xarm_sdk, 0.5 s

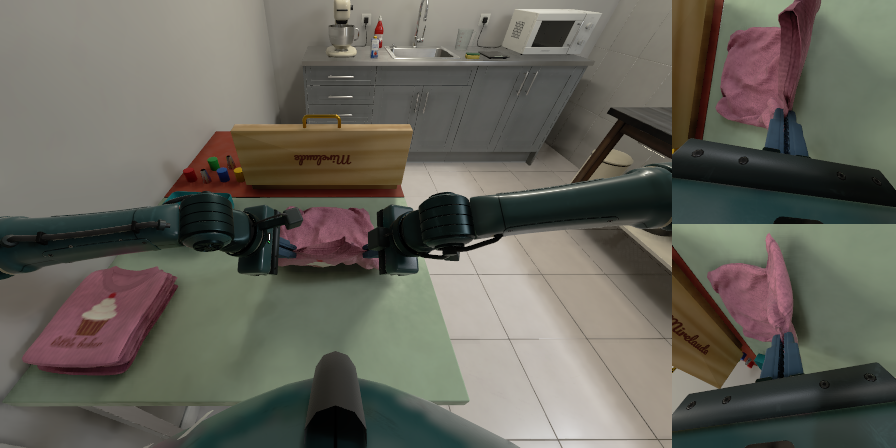R 457 -68 952, 46 36 -81, -87 1 -49, 3. L 458 93 951, 47 -35 -81, -87 -1 -49, 4. Base. Head 0 43. Camera 112 0 1349, 73 0 -68, 0 -100 0
right.set_servo_cartesian([456.6, -67.6, 952.2, -148.6, 18.4, -79.5])
right.set_gripper_position(27)
left.set_servo_cartesian([457.7, 93.0, 951.1, -148.7, -18.0, -100.2])
left.set_gripper_position(27)
base.move(0.0, 0.0, 0.0)
head.move(-0.1, 43.1)

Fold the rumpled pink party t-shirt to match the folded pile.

right.set_servo_cartesian([402.6, -67.7, 917.7, -154.3, 19.4, -80.9])
right.set_gripper_position(30)
left.set_servo_cartesian([403.3, 92.1, 916.1, -154.4, -19.0, -98.7])
left.set_gripper_position(25)
base.move(-0.2, 0.0, 0.0)
